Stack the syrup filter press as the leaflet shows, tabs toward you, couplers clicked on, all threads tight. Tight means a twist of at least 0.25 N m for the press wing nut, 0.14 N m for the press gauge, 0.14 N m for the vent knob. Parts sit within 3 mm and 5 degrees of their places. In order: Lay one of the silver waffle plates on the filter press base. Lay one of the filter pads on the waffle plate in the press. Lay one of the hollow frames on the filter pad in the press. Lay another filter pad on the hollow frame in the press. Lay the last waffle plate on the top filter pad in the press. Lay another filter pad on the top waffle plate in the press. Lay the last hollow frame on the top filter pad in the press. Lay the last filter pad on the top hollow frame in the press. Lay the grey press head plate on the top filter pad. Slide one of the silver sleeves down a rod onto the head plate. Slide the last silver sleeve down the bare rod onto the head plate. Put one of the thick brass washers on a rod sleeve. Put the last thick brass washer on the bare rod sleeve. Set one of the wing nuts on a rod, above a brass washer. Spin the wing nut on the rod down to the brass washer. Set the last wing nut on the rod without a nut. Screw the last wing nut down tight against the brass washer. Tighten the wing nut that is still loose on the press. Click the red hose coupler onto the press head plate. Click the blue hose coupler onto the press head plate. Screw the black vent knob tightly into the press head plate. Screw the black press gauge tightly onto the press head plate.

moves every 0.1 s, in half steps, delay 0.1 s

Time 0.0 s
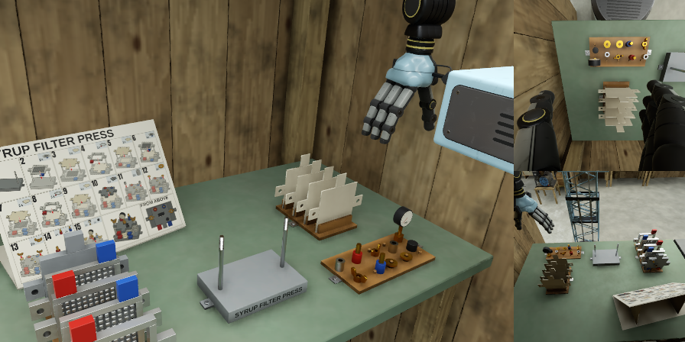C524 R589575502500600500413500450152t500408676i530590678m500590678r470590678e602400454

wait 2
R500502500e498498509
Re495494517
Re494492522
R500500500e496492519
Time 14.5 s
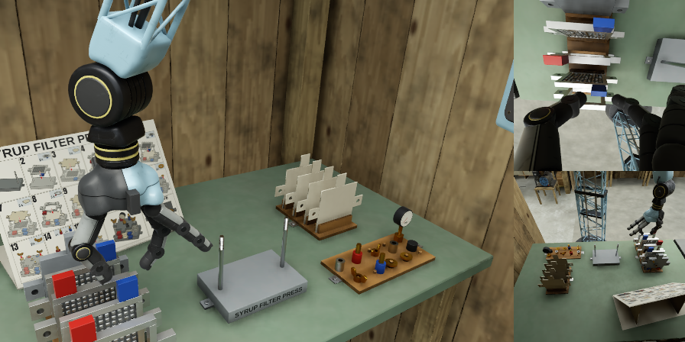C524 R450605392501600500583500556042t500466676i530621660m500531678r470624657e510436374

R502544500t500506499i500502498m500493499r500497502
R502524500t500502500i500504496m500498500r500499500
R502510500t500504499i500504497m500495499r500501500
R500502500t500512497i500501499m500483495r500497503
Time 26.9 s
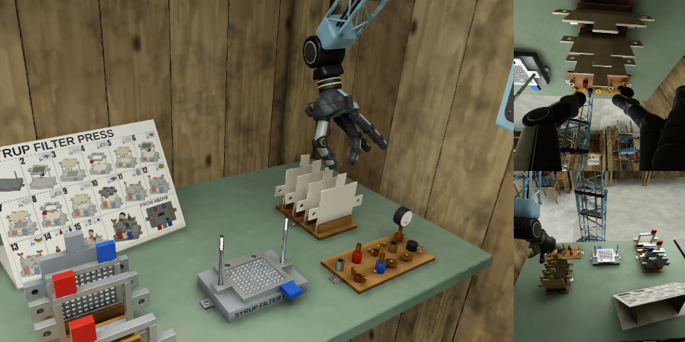C524 R557601511524590464583500556046t500464676i530624657m500533678r470625657e576462453

hold
hold
hold
hold
R500502500
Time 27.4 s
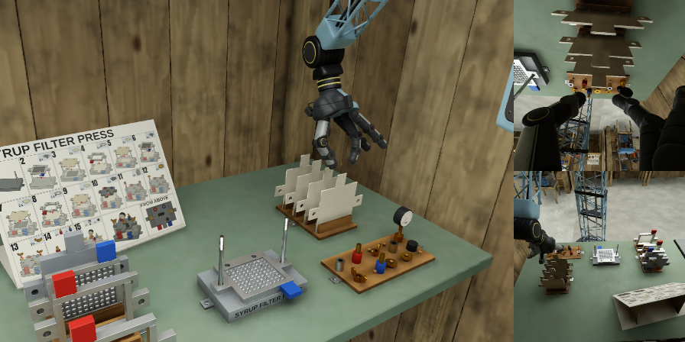C524 R557601511524591465583500556046t500464676i530624657m500533678r470625657e575463453

hold
hold
R500500500
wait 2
R502512498t500501500m500499500
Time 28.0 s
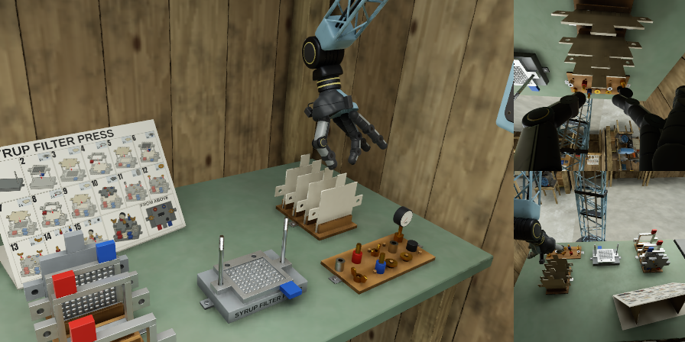C524 R557601511524591465583500556046t500464676i530624657m500533678r470625657e575463453

R501526496t500504499i500498502m500494499r500497502
R503542495t500502500i500500499m500498500r500500499
R502548498t500504499i500499500m500495499r500500501
R502544498t500509498i500497503m500487496r500497503
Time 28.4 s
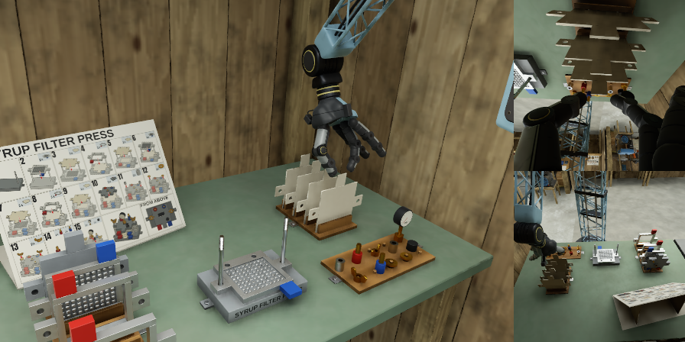C524 R557608510524590465583500556040t500466675i530622659m500530677r470623658e575467454

R500532500500502502500t500501501i500504497m500499501r500501499
R502520500t500503501m500499502r500502499
R502508500500500500500t500503500i500503497m500496500r500501499
Rt500515495i500499501m500477491r500495504
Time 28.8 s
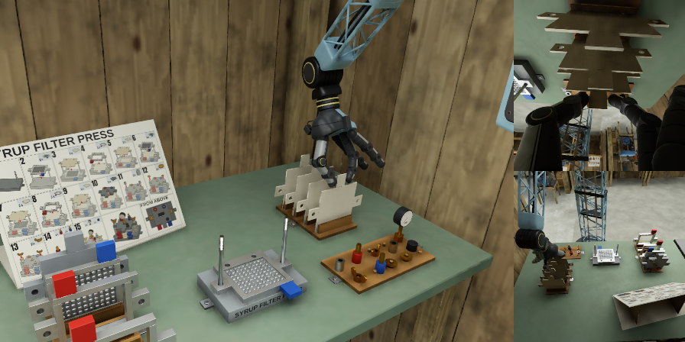C524 R558614510523590464583500555031t500471675i530622659m500525678r470624657e575474455

Rt500525491i500495504m500463483r500493506
R500500500t500526490i500492506m500464482r500492506
Rt500526490i500491506m500464483r500492506
R500496500i500492506r500492506
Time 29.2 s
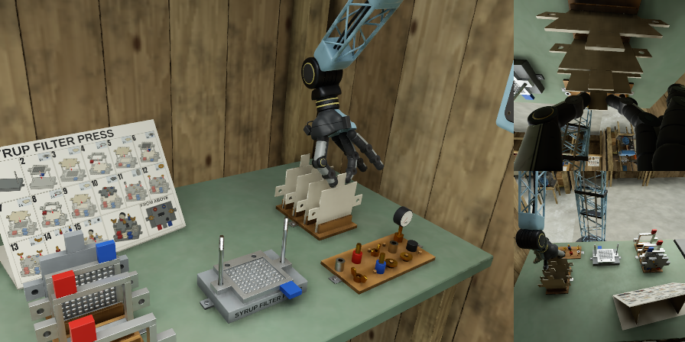C524 R557614510524590464583500555025t500473675i530614666m500521676r470615664e575474454

R500484500i500492505r500492505
R500464500i500492505m500463482r500492505
R502438500r500492505
R502414500t500524490i500493504r500492505e511424494
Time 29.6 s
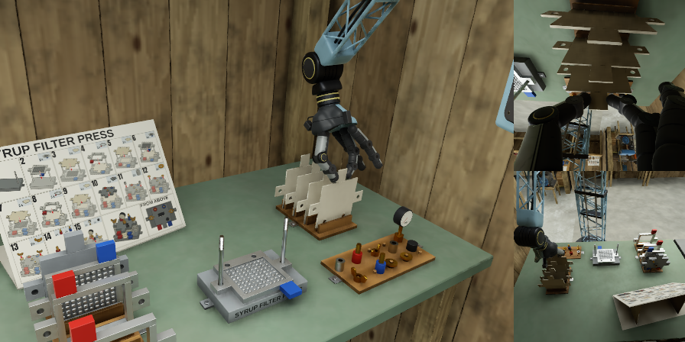C524 R557607510524590465583500555025t500473675i530605672m500522677r470605671e575467454

R500396500m500464482r500492504e517414491
R500386498500500500500e511408486
R498388488503500504500i500497501r500495502
R493400475507500505500
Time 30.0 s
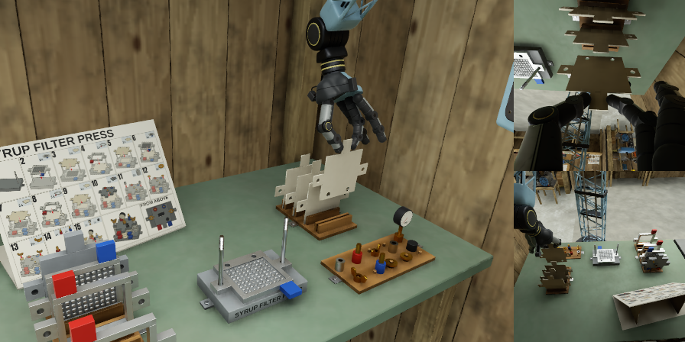C524 R558587510523591466583500555025t500473675i530600675m500522677r470598675e577453452

R487434454514500510500i500498501r500497501
R482466438519500513500i500497501
R482488428523500516500
R481502420526500519500
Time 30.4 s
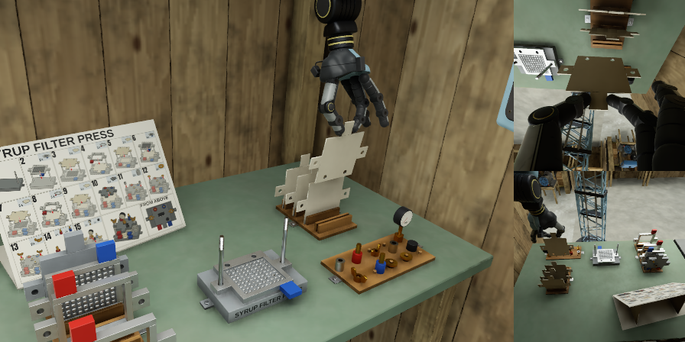C524 R554575500516596477583500555025t500474675i530596676m500522677r470594676e579428444

R479512414529500521500
R477516413530500521500
R475518413530500519500
R477520413530502519500
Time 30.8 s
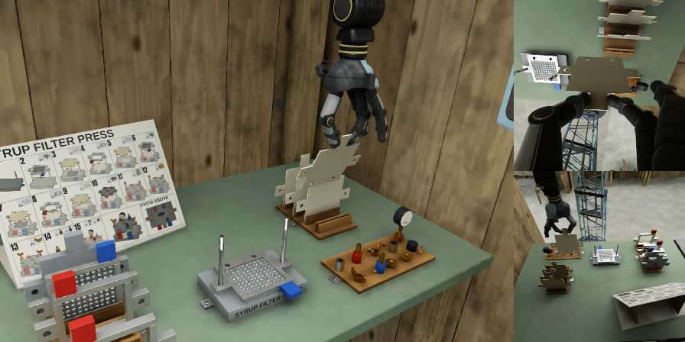C524 R549578482501600498583500556025t500474675i530595676m500522677r470594676e579410433

R477520415530502521500
R477520415530500521500
R478520417529500521500
R476520419528500519500e434508464
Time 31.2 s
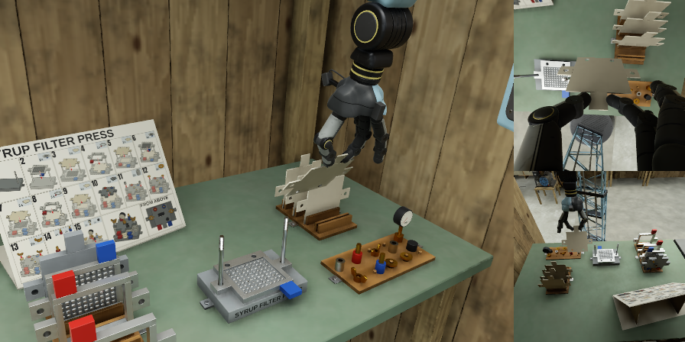C524 R544582464487597520583500555025t500474675i530595676m500522677r470594676e572403424

R478520419528500519500
R476522419530500519500
R476524419530502519500
R475524421528502519500e407572481
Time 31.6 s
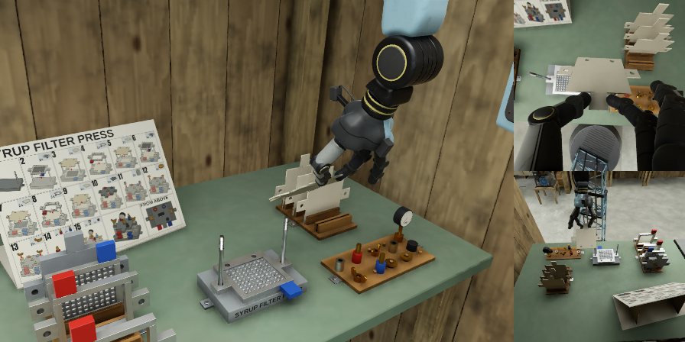C524 R539586447474588539583500555025t500474675i530595676m500522677r470594676e558407417

R468530419526500517500
R453540413525500515500
R441548414521500512500
R435552425514500510500e407594451
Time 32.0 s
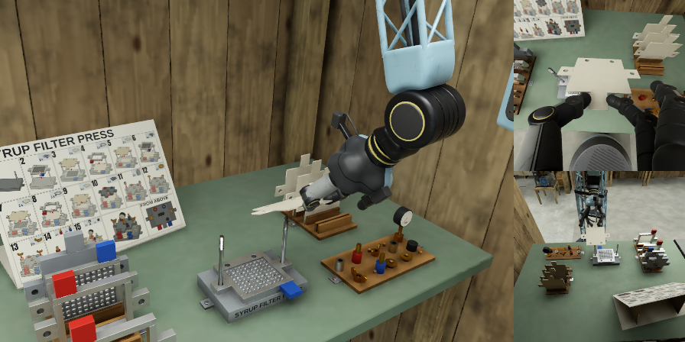C524 R531592430464576554583500555025t500474675i530595676m500522677r470594676e537424412

R442546444
R460534461505500503500
R477520478
R490508490
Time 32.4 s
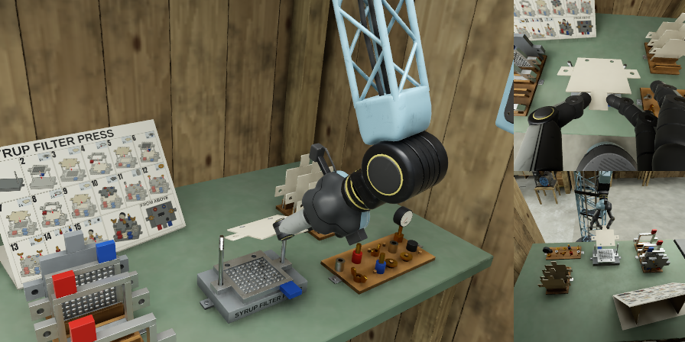C524 R520601419462572558583500555025t500474675i530595676m500522677r470594676e523439403

hold
R500500500
hold
R497502505
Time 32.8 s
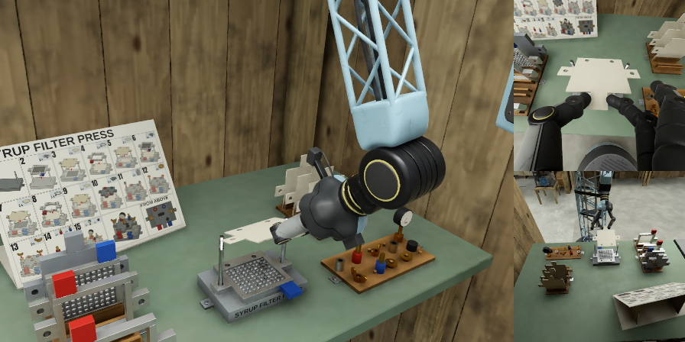C524 R519601418462572558583500555025t500474675i530595676m500522677r470594676e521441402

R490504514503500504500
R487506525505502505500
R482510532507502505500
R478512533507500507500e493524503
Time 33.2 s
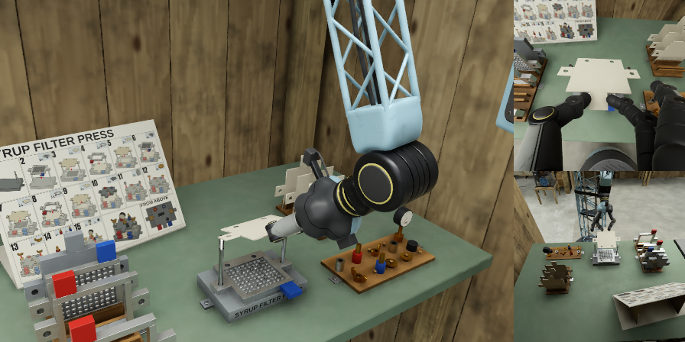C524 R517602422460569560584501554025t500474675i530595676m500522677r470594676e521442403

R481516528507500507500
R488518521
R496520511
R502518502
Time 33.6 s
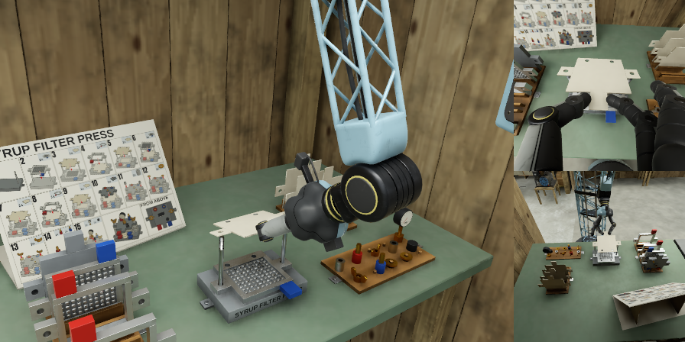C524 R513606428458566563584501554025t500474675i530595676m500522677r470594676e520448405

R503508495
R505502493
R505500493
R505502495
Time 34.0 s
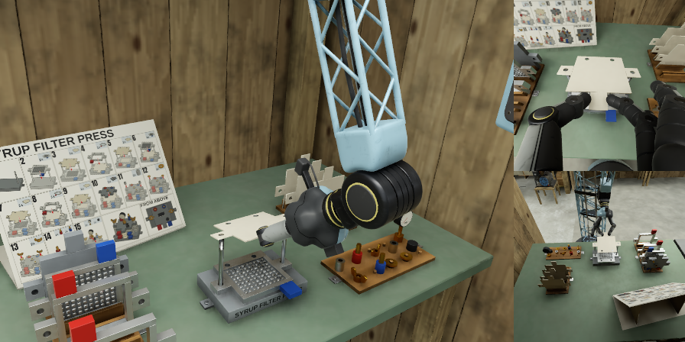C524 R514608427458566563584501554025t500474675i530595676m500522677r470594676e520450405

R504504497
R502508498
R500508500
R498510502
